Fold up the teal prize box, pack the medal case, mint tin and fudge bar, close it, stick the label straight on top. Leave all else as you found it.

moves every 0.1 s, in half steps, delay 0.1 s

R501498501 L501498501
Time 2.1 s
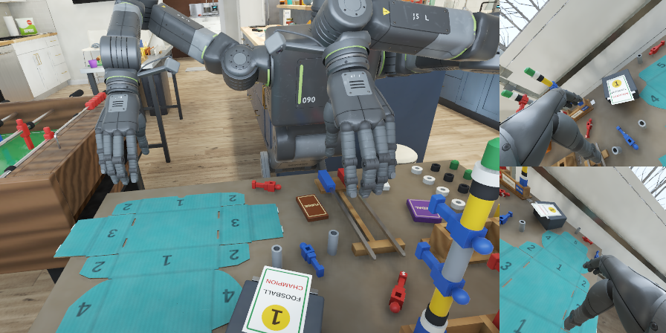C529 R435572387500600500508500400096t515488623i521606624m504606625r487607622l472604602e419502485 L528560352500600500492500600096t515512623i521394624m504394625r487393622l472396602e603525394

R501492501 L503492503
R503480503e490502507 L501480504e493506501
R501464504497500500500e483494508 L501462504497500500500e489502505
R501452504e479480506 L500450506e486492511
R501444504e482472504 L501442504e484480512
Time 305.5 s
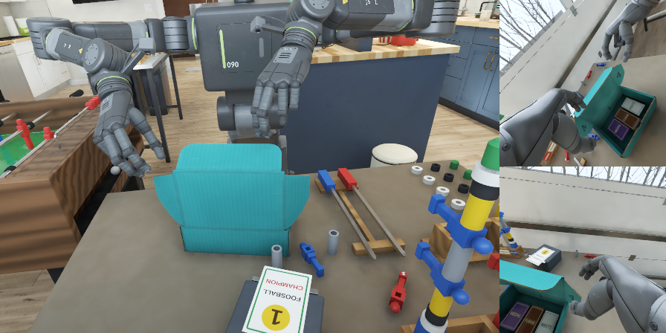C529 R448564373549586486486492401051t515514624i523579625m507580625r490540564l479539558e370517457 L505554385496600494553507584060t515491624i524416625m506415625r490460566l479461559e594515436

R503490497483462505500 L515500483508528503500
R503490497482460504500 L513506479501532510500t500494500i500502500m500503500
R504490496482460504500 L511508476497536514500t500501500m500501500
R504490496482462504500 L511510473493536515500t500501500
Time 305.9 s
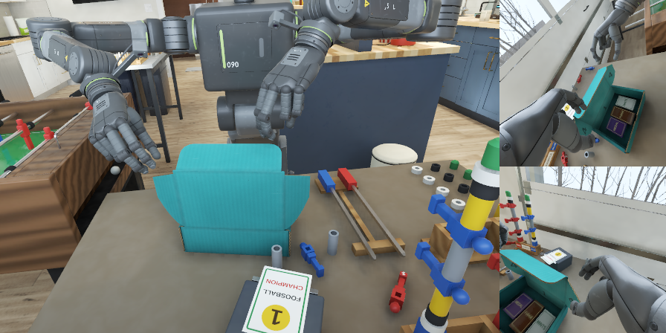C529 R448562372550586489512481403051t515514624i523580625m507580625r490540566l479539560e368517459 L507554382493600500569505572049t515485624i524420626m506421625r490460566l479461559e595517437

R504492499482462504500 L509512472491536517500t500501500
R503490497480460505500 L509512472491536520500
R503492497481460507500 L509510472492538518500
R504490499483460505500 L509510472491536517500e489536491
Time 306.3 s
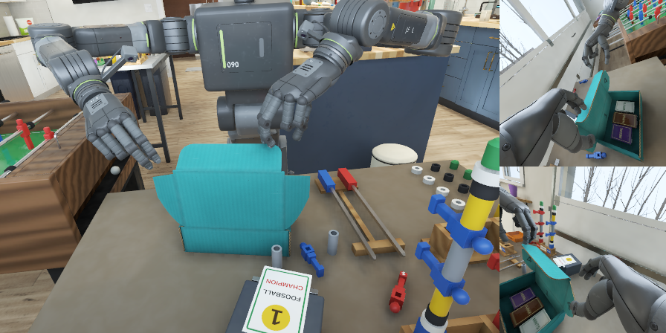C529 R448561371550586492536470412051t515514624i523580625m507580625r490540566l479539560e368520459 L508557376481598498583517553050t515486624i524420626m506421625r490460566l479461559e597525438

R504492499483460505500 L508510471491536517500e482536487
R503490497482460504500 L508512471491536520500e476538484
R506490497482462504500 L508510471492538518500e465540481
R504490499482462504500 L509510472491538517500e455536476
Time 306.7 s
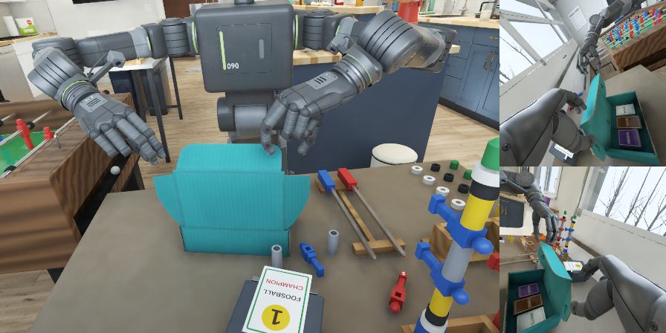C529 R449560370549587495559463428051t515514624i523580625m507580625r490540566l479539560e370528456 L509559370469595499590530531050t515486624i524420626m506421625r490460566l479461559e594532436

R504490499480460505500 L508510471491538517500e446532474
R503490497480460505500 L508512471492536518500e437522469
R506492497483460505500 L506512475491532517500e437512466
R504492496483462505500 L503506486494520511500
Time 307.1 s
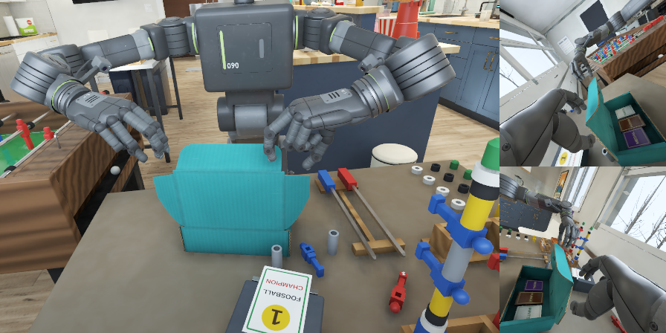C529 R450558370548588496576457451051t515514624i523580625m507580625r490540566l479539560e374533451 L511561364458591504591542507050t515486624i524421626m506421625r490460566l479461559e584538431

R504490499483462505500
R504490499480462505500
R510496499483464505500e542496463 L503496503
R527516497487472504500e543502464
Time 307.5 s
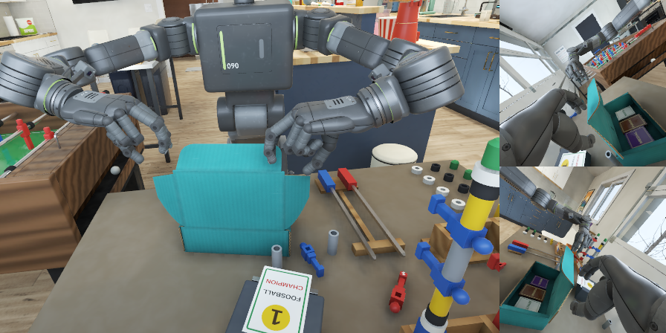C529 R450557369545589498586455477051t515514624i523580625m507580625r490540566l479539560e381534445 L510562363455589504589545500050t515486624i524421626m506421625r490460566l479461559e580539429

R537530495491480503500e539508471
R528526498
R511508500
hold
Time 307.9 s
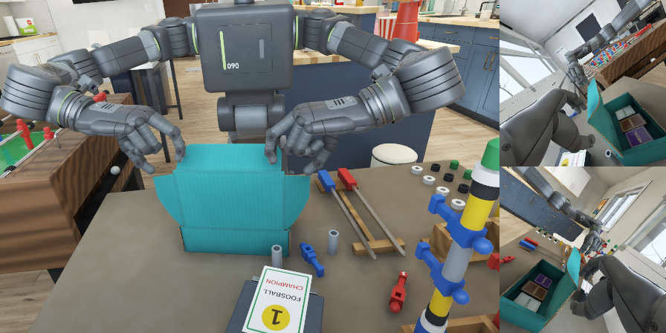C529 R455562368544590499589456490051t515514624i523580625m507580625r490540566l479539560e388535440 L511562362455589504589545501050t515486624i524421626m506421625r490460566l479461559e580539429

hold
hold
hold
L500498503
R501498501 B500502498
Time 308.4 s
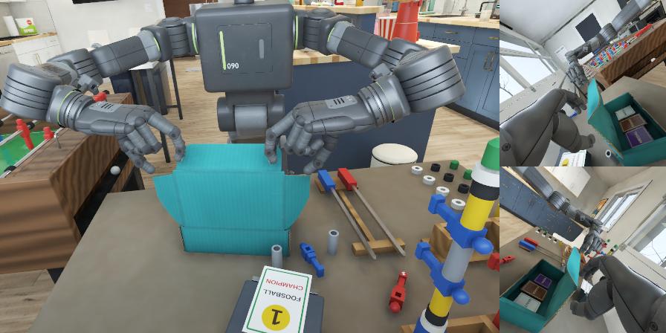C529 R455561368544590498589456489051t515514624i523580625m507580625r490540566l479539560e387535440 L511562362455589504589545501050t515486624i524421626m506421625r490460566l479461559e580538429

R500498500500498500500 L498498504 B500505495
R499498499500496500500 L500498506500498500500 B500509492
R500496497500494500500 L501498507500496500500 B500512491
R502496496 L501498507500494500500 B500514489
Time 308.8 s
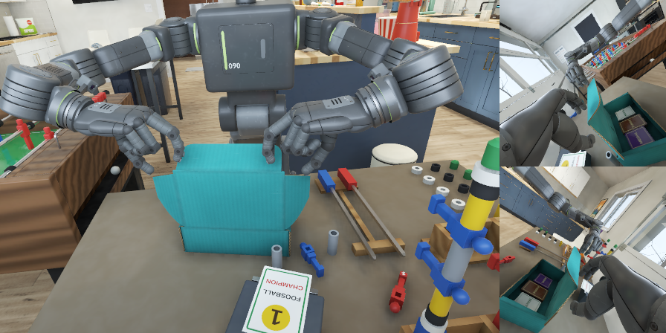C529 R455562368545589499589455489051t515514624i523580625m507580625r490540566l479539560e389535441 L510562362456589505590545500050t515486624i524421626m506421625r490460566l479461559e581539428

R500496497499496501500 L501498507500494500500 B500514488
R497498497500496500500 L498498507500494500500 B500514488
R494498497500494500500 L497498506 B499513489
R497498497 L497498506500496500500 B499511490
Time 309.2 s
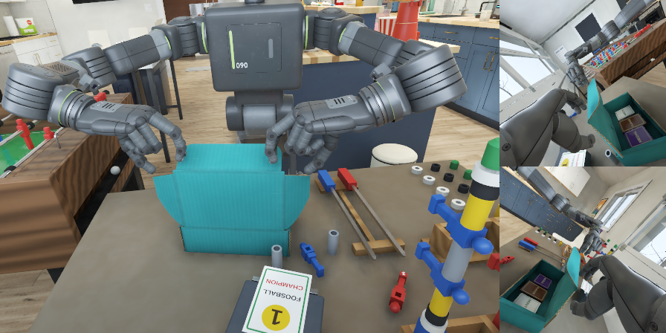C529 R456561368545590499589456489051t515514624i523580625m507580625r490540566l479539560e395535442 L511562363456589505590545500050t515486624i524421626m506421625r490460566l479461559e587539426

R497498497500496500500 B500508492
R497498500 B500505496
hold
L497498503
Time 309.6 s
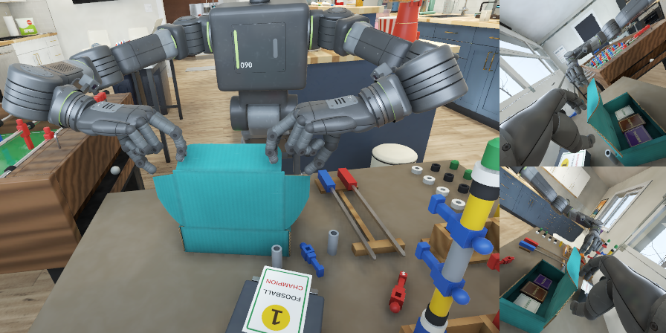C529 R456561368545589499589456490051t515514624i523580625m507580625r490540566l479539560e399534443 L511562362456589505590545500050t515486624i524421626m506421625r490460566l479461559e589540424

hold
hold
hold
R503514503499494501500 L497512506500502500500
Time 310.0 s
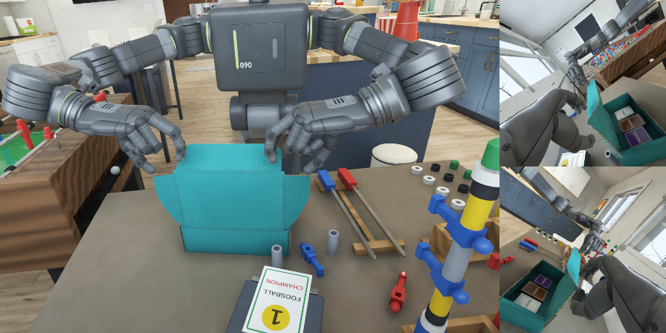C529 R456561368545589499589455490051t515514624i523580625m507580625r490540566l479539560e399534443 L511562363456589505590544500050t515486624i524421626m506421625r490460566l479461559e589540424

R506528503499488501500 L493526507
R508534503500488503500 L491532508499502501500
R507526502501496501500t500501500 L494526505499500501500t500499500m500501500
R504516507500514500500t500505500i500498500m500498500l500500499 L498514507501492501500t500494500i500503500m500503500r500500499
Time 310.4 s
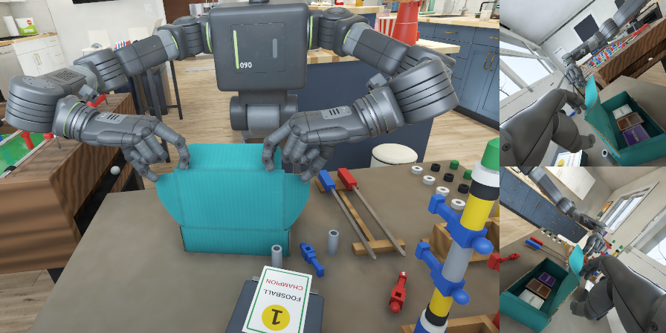C529 R456566368544590501590456495051t515514624i523580625m507580625r490540566l479539560e403536441 L509566364455589505589545499050t515486624i524420626m506421625r490460566l479461559e589542425

R504508513500530497500t500510499i500495500m499496499r500500497l500500497 L498506510501482501500t501490499i500506500m500505499r500500497l500500498
R502504517502540496500t501516498i500491500m499493499l501500497 L498502510501474501500t501485498i499510499m500507498l501500497
R504502516502542496500t501515498i499490500m500492499r500500497e438508553 L497500511500472503500t501489498m500506499r500500497
R505502514503542494500t501510498i499490499m500493499r500500497l501501498e443502554 L498502510501472504500t499506501i500502500m500498501r500500502l500500502
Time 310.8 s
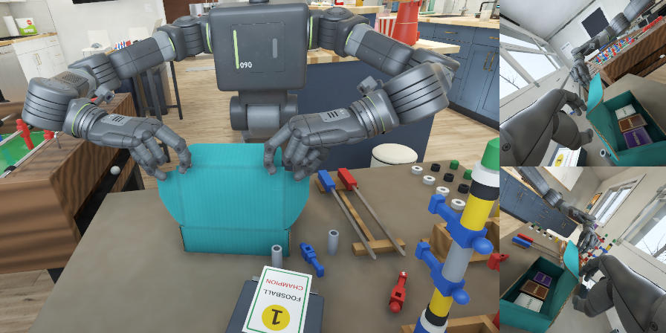C529 R457567370545589493586454478035t516526623i524578625m506575624r490540563l479539557e395539447 L509567365454589500588546510033t516474623i523424625m506427624r490460563l479461557e593544427

R505504514502542493500t499491502i500498500m500501501r500500503l500500503 L498504510501470504500t499508501i501502500m500498501r500500502
R507504513500542492500t500488502i500498500r500501503l500499503 L497504511501466507500t499509501
R508504512499542490500t501492502i500501500m500503501r500500504l500499503 L494504511501462510500t500501500i500500501m500502500r500500502e544496530
R511500512496540487500t501496501i500497500m500499501 L493500513500460514500t501494500i499502500r500500501e543488528
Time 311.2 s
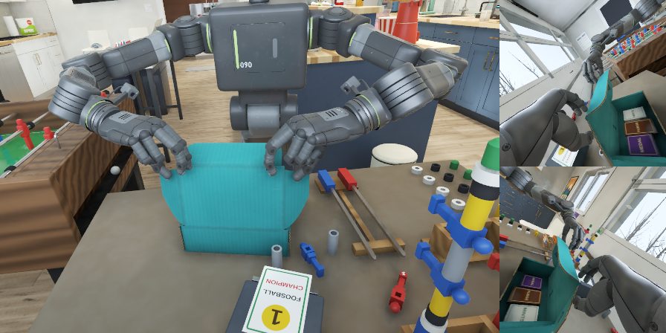C529 R458568371546587481575451455037t514522624i524574625m506573625r490540565l479539559e385539457 L508568366451587491582549528039t514480624i524426625m506426625r490460565l479461559e601545432

R512498513493538484500t501502500 L491498514498462516500t502489498i499504499m500504499r500499498l500499498e538482522
R514498512492532483500t501503500i500495500m500496500 L491498514497466517500t502488498i499505499m500504499r500500497l501500497e531480518
R514498509492530483500t501505499i500499500m500499499 L491500511495470518500t501490498i500505499m500505499r500500497l501500497e522474512
R510500507493522487500t501512498i499497500m500496499r500501498l500501498 L493496510495478515500t501492498i500504499m500504499r500500497l500499498e515474507
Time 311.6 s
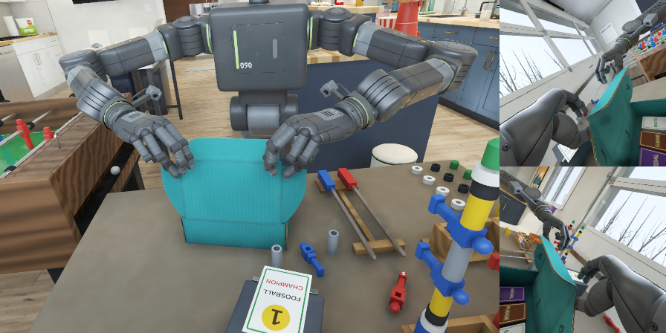C529 R460568372548581467557442441033t514523624i524571625m506571625r490540566l479539559e379538464 L507568367446581477568557546024t515470623i523430625m506430624r490460563l479461557e609542437

R505498506496512493500t502518496i499494499m500493498r500500497l501500497 Lt501493499i500504499m500504499l500499498e504486502
Ri499493498m500493498l501500497 Lt500511503i500498501m500498501r500500502l500500502
Rt500492502i501501500m500502501r500500502l500500502 L499498501499500501500t499516504m500497502r500501503l501502503
R501498501t499486503i501504501r500500502l500500502 Lt499517503
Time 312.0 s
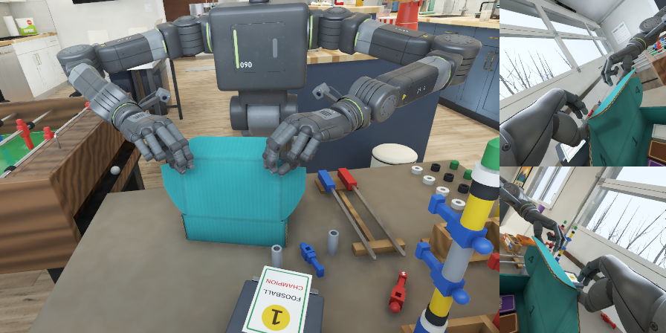C529 R461568373549578461549438439010t516539621i523565624m506564623r491540563l479539557e378536466 L506568368444578472561562550021t515469623i523432625m506433624r490460563l479461557e611539438

Lt500511501r500500502l500500502
Rl500500501
hold
Rt500498500i500501500m500501500r499500501 Lt501502500i500498500m500498500r500500501
R497492500t500496500i500503500m500503500 L504492499m500497500
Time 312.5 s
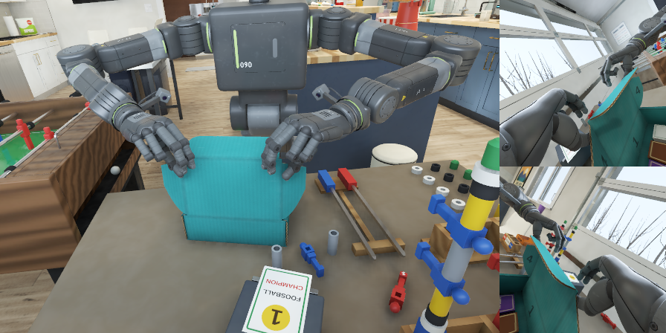C529 R461568373549578461550439439029t515525624i524569625m506569625r491540565l479539559e378536466 L505568368443578472561562549037t514482625i523431625m506431625r490460565l479461559e610540438

R492484497i500502500m500502500 L507484496t501501500i500497500
R489478494t500492500i500506500m500506500 L509478492t501501499i500497500m500497500
R487476495499496501500t501490500i500509500m500509500 L509476492t500498499
R490480498500486506500t501493500 L510482493502508496500t500502500i500493500m500493500
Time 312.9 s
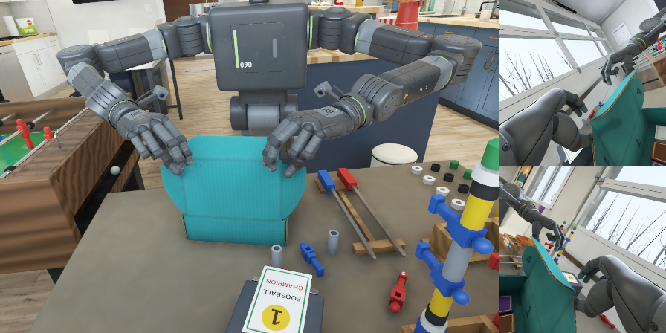C529 R460566372549578462550439439037t514520624i524573625m506573625r490540566l479539560e377535466 L506566367444578472561562549041t515484625i523427625m506428625r490460566l479461560e611539438

R489486503500474508500 L507486499500522492500
R491488505501464510500t500499500 L506488503500534489500
R490490507503460511500 L505488506499538490500t500501500
R490488507501460513500 L507488504499538490500
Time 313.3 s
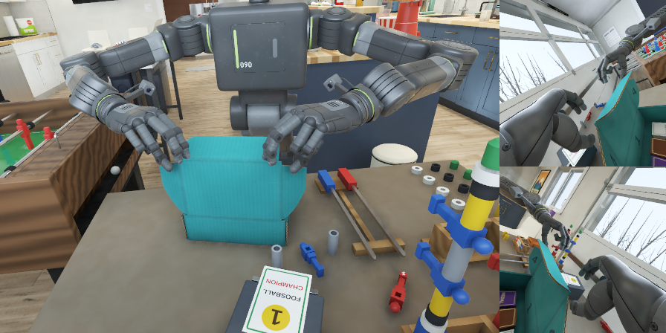C529 R458564372550580469561441447052t515514624i524580625m506580625r490540566l479539560e379541465 L508564366444580479569559542049t515485625i523421625m506421625r490460566l479461560e609543438

R491488508501460513500 L507488504497536489500
R491486508501460513500e528486460 L506488503497536489500
R493488507501460513500e531482457 L504488504499538487500
R490488507501460513500e535480456 L506488503500538489500
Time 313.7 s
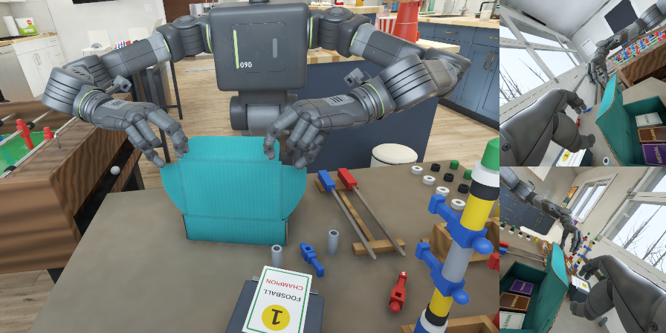C529 R456562374550585483577447465052t515513624i524580625m506581625r490540566l479539560e384541459 L509562367446584492581554523050t515485625i523421625m506421625r490460566l479461560e603545434

R491490508501460513500e539482454 L505488506500538489500
R495494515501464510500e534484463 L504494513499532490500
R505504526501470510500 L502504526499528490500
R506506524501480507500 L499506525499518493500
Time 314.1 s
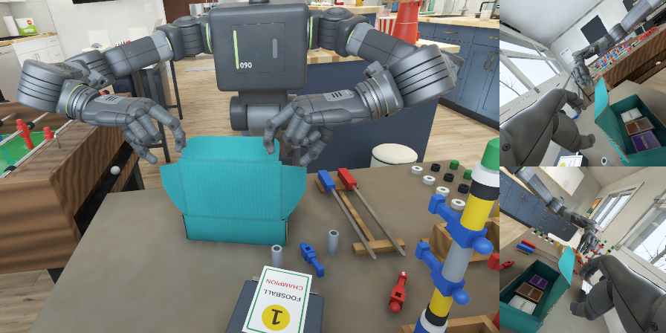C529 R454560375546589496588454486052t515513624i524580625m506581625r490540566l479539560e390537451 L510560368452588504588548502050t515485625i523421625m506421625r490460566l479461560e595543428

hold
R500500506 L500500506
hold
hold
R504514504500500503500 L497516506500502500500
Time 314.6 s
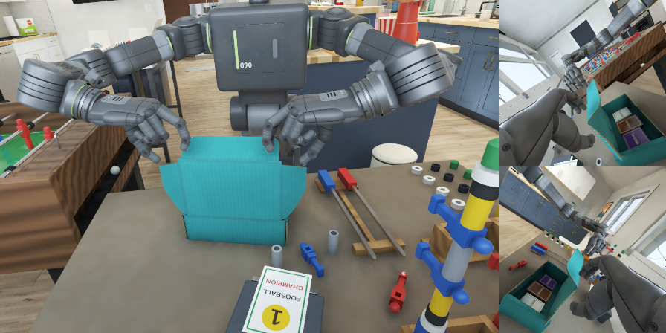C529 R455562378544590501590456494052t515513624i524580625m506581625r490540566l479539560e392537449 L510562372455589507589545494050t515485625i523421625m506421625r490460566l479461560e594542427

R508530506500498503500t500501500i500499500m500499500 L494530508500504497500i500501500m500501500
R511536506500498506500 L493536507500504494500
R508526503500498506500 L496524504499502493500
L499514501
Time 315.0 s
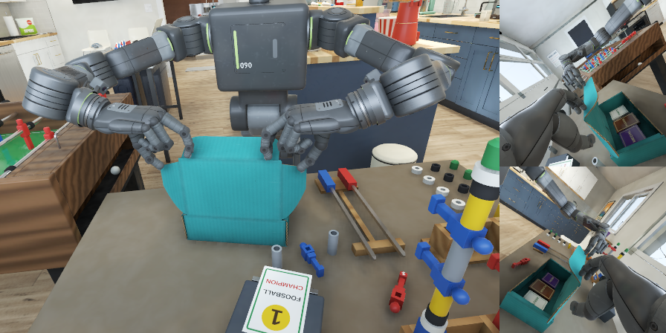C529 R456566379542591501591458495051t515514624i524581625m506580625r490540566l479539560e392539449 L509566372457590508590544493049t515486625i523421625m506421625r490460566l479461560e593544427

R503510503 Li500501500
R503508500500500503500
hold
L499506501
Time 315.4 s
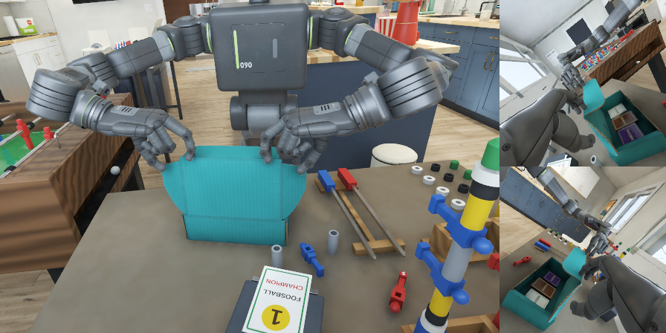C529 R456567379541591501591459495051t515514624i524580625m506580625r490540566l479539560e392539449 L509567373458590508590543492050t515486625i524420625m506421625r490460566l479461560e592544427

Ri499498501 Li500502501
Li500503501
R501508499498508507500t500502500i499498500m500499500 L497508500496494493500t500498499i500501500m500501499
R502510496494520514500t500507500i499496500m500497500r500500498l500500499 L496508496492480486500t500493499i499503499m500503499r500499499l500500499e521484508
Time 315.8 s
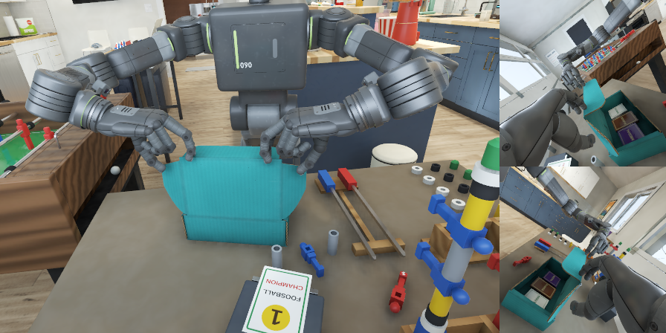C529 R457567379541591501591459495052t515514624i524582626m506580625r490540566l479539560e393539449 L509567373458590508590543492050t515485625i524419626m506422625r490460566l479461560e592544427

R500510494493524515500t500511499i499492499m500495499r500500497l501500497 L497508494492476486500t501489499i499507499m500505499r500500497l501500497e527480511
Rt501513498i499490499m500494498 Lt501489499i499509500m500505500
R500514500500512506500t500496500i500494500m500501500r500500501l500500501 L501512499497490494500t500495500m500503500r500500497l501499497
R501514501500518503500i500493500 L501514499499488496500t499508501i500506500m500497501r500500502l500500502
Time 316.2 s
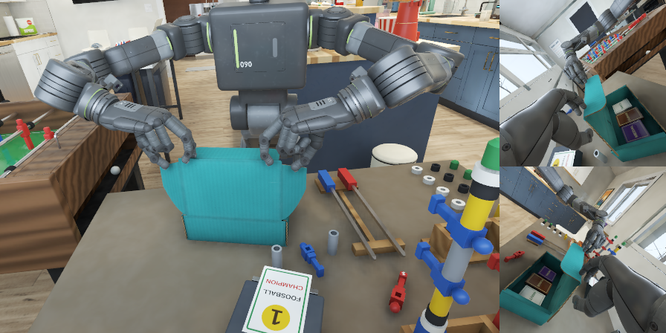C529 R457567378536593493592464486038t516526623i524583625m506574624r490540564l479539557e389537452 L508567372462593500593538501037t516474623i524418625m506427624r491460563l479461557e596542428

R503514506500526503500t499492501i499492500m500503501l500500502 L500514503499482496500t499509501i499507500l500500502
R503514509499528501500i499491500r500500501 L498514504497480497500i499509500
R503516509500530503500i499494500m500499500 L500514506497480497500t500502500i499510500m500499500l500500501
R504516507500530503500e474486528 L498516504497480497500t500499500i499504500m500501500l500500501
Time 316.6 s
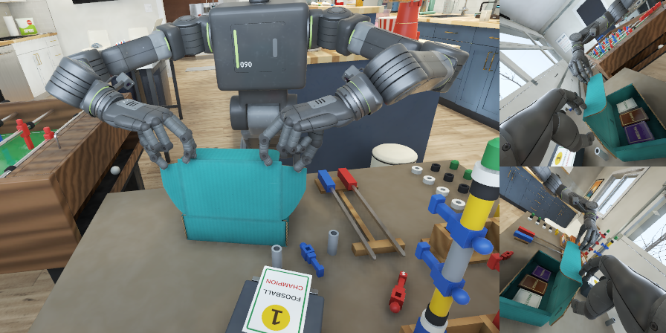C529 R457567379535592486588462472047t514517624i524581625m506577625r490540566l478539559e385538457 L508567372462592494592538510046t515482624i524419626m506423625r491460565l479461558e599541430

R504516507500530503500t501501500m500498500 L500516503500480497500t501493499m500503499
R504516507499530501500 L500516503499480499500t502487498i499505499m500506498r499500498l500500498
R504516507499530501500t502502500m500498500 L498516504499478499500t502481496i499510499m500508498r500500497
R507516507499530501500 L496514507499476499500t502479495i499513499m500509498r500500497l501500497
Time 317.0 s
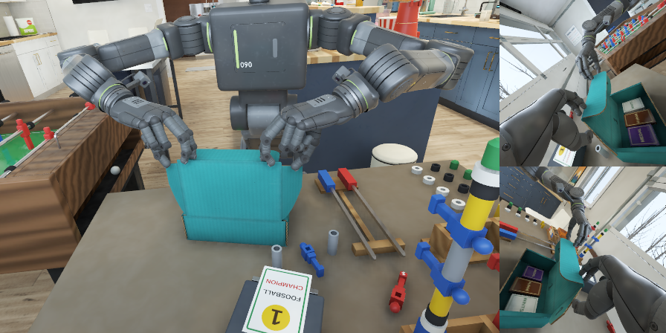C529 R457567380533592478581461456045t513518624i524581625m506575625r490540566l479539560e380535462 L508567372462592487589540522037t514475623i524418625m506428624r490460564l479461558e604541433

R507516507500530500500t502502500m500498500 L495514510497472500500t503482495i499515498m500508498r500500497l501499497
R507516507499530499500 L495514510497470500500t503490498i499513499m500505499r500500497
R507514504499524499500i499495500 L496514507499476501500t502498500i498510499m500501500r500500497l500500498e517480509
Lt502504501i498506500m500498501r500500497l500500498
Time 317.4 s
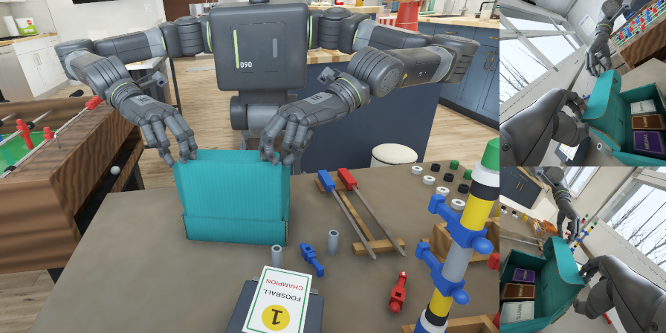C529 R458567381530590469570457443042t511519624i525581625m506573625r490540566l479539560e376531467 L507567373463590478583543536020t513463621i525422625m506434623r490460561l479460555e608539436

R504514499503506503500t504501501 L499516501t503507502i499503500m500496501l500500498
R501514499 Lt503508502i499502500r500499498l500499498
Ri499495500 Lt503507502i500501500m500497501r499498500l500499499
Lt503507502m500497501l500499501
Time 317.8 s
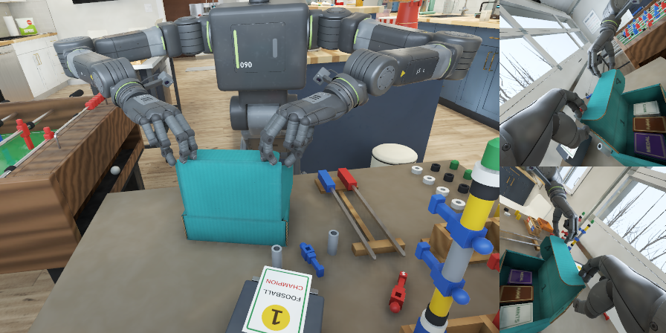C529 R459567381529590468568457440042t512520624i524580625m506573625r490540566l479539560e376530467 L507567374463590477581544538026t512468622i524423625m506431624r491460558l479460552e609537436

R501514499 Lt503507502i500500501r500499502l500500502
Lt503507502i499502501r500500503l500501503
R501516499500502500500t504498500m500502500 L500516500501498499500t503506501i499502500l500500502
R501518501495504491500i499494500 L501520501497496508500t503506501m500499501r500500502l500500502
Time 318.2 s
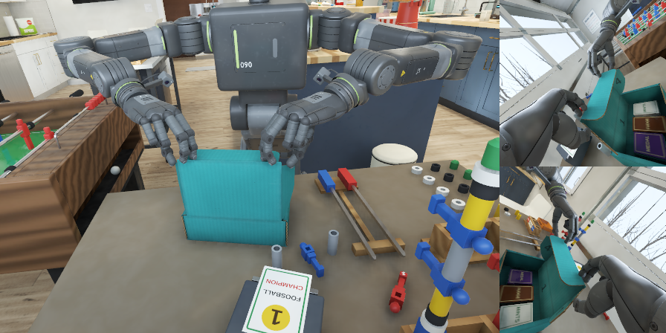C529 R459567381529590468568457440042t512520624i524579625m506573625r490540566l479539560e376530467 L507566374463590477581544538033t512473624i524422626m506428625r490459561l478460555e609537436

R498522504491506484500t505496500i499496500m500504500 L504524504494494517500t503507501i500502500m500497501r500500502l500500502
R500524506488510481500i499495500 L505524506492490521500t503508500i500501500m500495500r500500502
R504522507488512484500t504500500i499495500m500501500 L501522507492488521500t503505500i500503500m500497500r500500502l500500502
R507518507490516487500t503506500i499497500m500497500 L497518508497484517500t503503500i500505500r500500502
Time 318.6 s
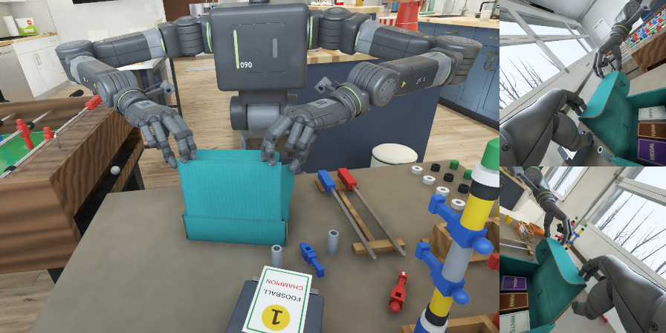C529 R459568381536583459559445441048t513516624i524580625m506577625r490540566l479539560e374533471 L508568374454584470574555540044t513481624i524420625m506424625r490459563l478460557e612540440

R508516506495520489500t502509500i500496500m500496500r500501498l500500498 L494514508498480513500t503500500i499501500m500502500r500501503l501501502e498568524
R510512505495524489500 L491512508500476511500t503492500i499504500m500503499r500501501
R511512503495526489500r500500497 L490512507498474513500m500503499r500500499l501501499
R511510503493526487500m500497499r500500498l501500499 L491510505497474514500r500500498
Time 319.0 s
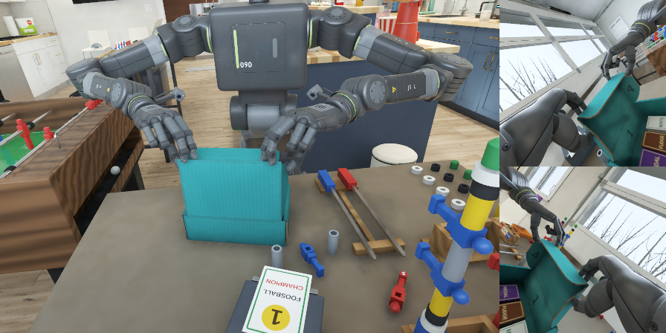C529 R460569382537578449547437438041t514521624i524579625m506576625r490541564l478539558e374546476 L507569376450578462562563547042t513480624i524421625m506425625r490460565l479461559e613551444

R511508500493526487500 L490508504494474514500r500500498l500500498
R508508500495518491500 L494506503495482510500i500502500
Rl500501499
Lt501497499m500503499r500499499
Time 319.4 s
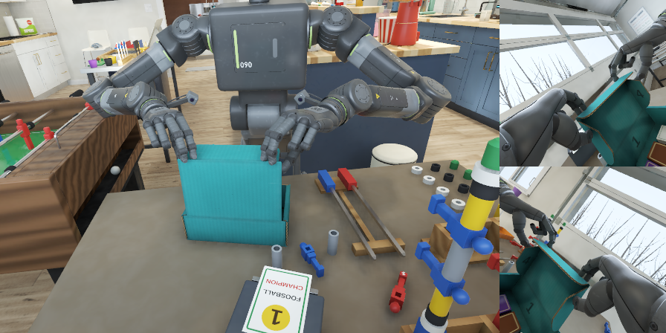C529 R461569383535572441533431436039t514523624i524578625m506575625r490540563l479539557e380562480 L506569376450572452550569552039t514477624i524422625m506425625r490460563l479461557e608567450

hold
Rr500500499
L497506500m500503500l500499499
R503508500e507504504 L497508500r500500499e496498504
Re511498509 Le494490508
Rl500500499e514490512 Le493482513
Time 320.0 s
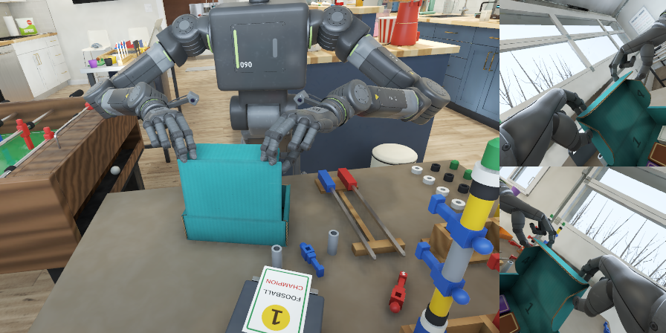C529 R461569383535572440533431436039t514523624i524578625m506575625r490541562l478540556e380563480 L506569376450572452550569552039t514477623i524422625m506425625r490459562l478460556e608568451

Re514484512 Le491480517
Re514482512 L497506500e491478517
R503506497r500501499e512484510 Le491480514
Rl501500500e511488509 L497504500e493484510
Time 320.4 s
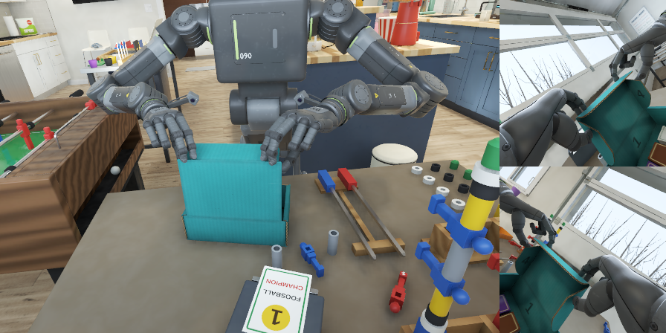C529 R461569383535572440533431436039t514523624i524578625m506575625r490540562l478540555e382560483 L506569376450572452550569552039t514477624i524422625m506425625r490459562l478460556e607564454

Le496490507
R503506500
hold
hold
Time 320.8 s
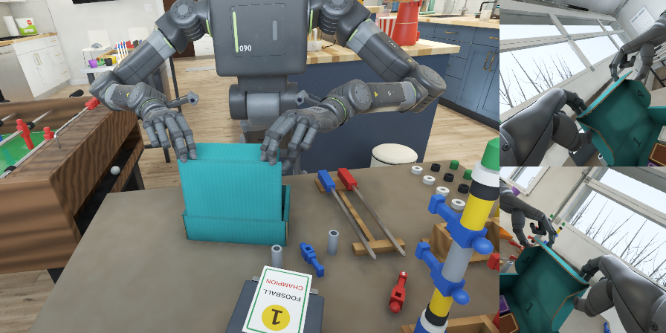C529 R461569382535572440533431436038t514523624i524578625m506575625r490541561l479540555e384558484 L506569376450572452550569552039t514477624i524422625m506425625r490459562l478460556e606561455

Lt500498500
hold
L499506501
R504510504499490496500 L500510506501510504500t501497500
R504516510495478491500 L498514513500522508500
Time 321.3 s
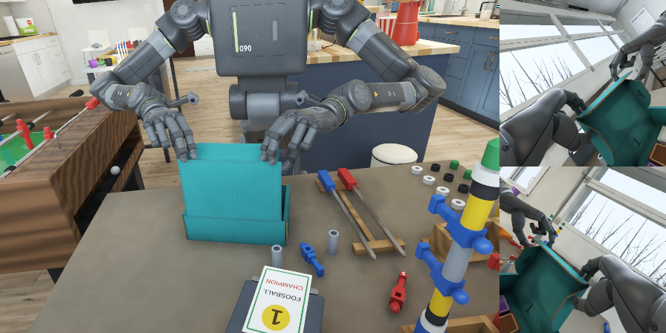C529 R461569383535572440533431436038t514523624i524578625m506575625r490541561l479540555e383558484 L506569376450572452550569552039t513478624i524422625m506425625r490459562l478460556e606561455

R501518516493468490500t500502499 L500516517498534513500
R504518518495464489500i500497500 L501516518498538516500
R502516517496460487500 L507516516500540514500
R502516517496458487500 L507516516500540511500
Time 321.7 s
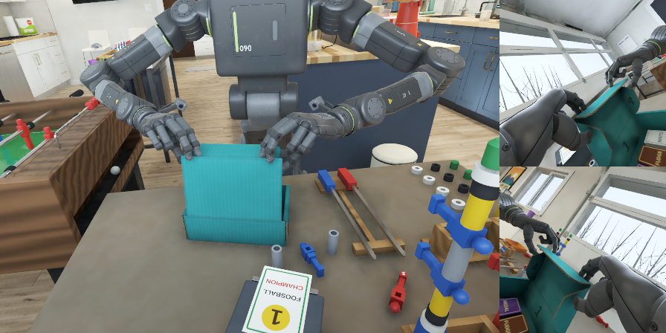C529 R462571386552566446540425447039t514522624i523578625m506574624r490541561l479540555e379551484 L506571380434566463553575540038t514477624i523422625m506426625r490459562l478460556e612549451

R502516517497458491500 L507516516500542508500
R504518518499458493500 L504516518501544507500i500503500m501501500
R504518518500456494500 L502516520503544506500t499498500i500504500r500500499l501500499
R505518520502456493500m501500501 L502516520503544506500
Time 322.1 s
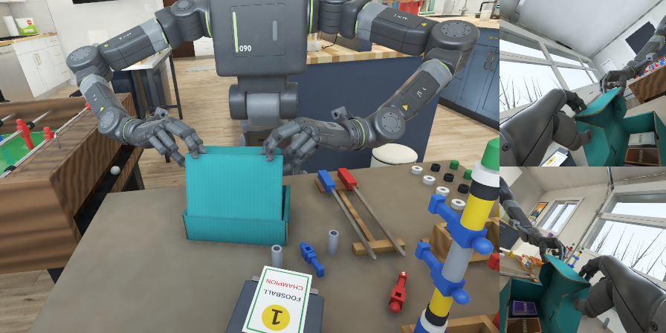C529 R463573390569561461547421461038t514523623i524579625m506573624r490541561l479540555e376539478 L506573384423561482557579524038t514477624i524421625m506427625r490459562l478460556e611534443

R505518520500456497500t500502500m500499500 L502518520501544504500
R505520520500456500500 L501518521501544501500i500502500r500500499
R507520519499456501500 L501518521499544499500t500499500i500501500
R507518519499458501500t500505500i500495500m500498500l500500499 L499518520499542499500t500499500i499500500r500500501
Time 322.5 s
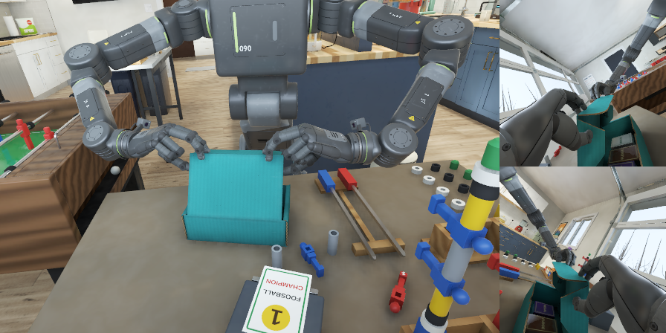C529 R463576395579559482554420476038t514522624i524579625m506573624r490541561l479540555e380537470 L507576388419559505559580509038t514478624i524421625m507428625r490459560l479460555e604531436

R508514514499470501500r500500499 L498514516499530499500t500499500i499500500r500500501
Ri499495499 L498504510500516500500i499500500
R504500504i499496499r500501498l500501499 Li500501500
Rt500503499i499498499m501500500
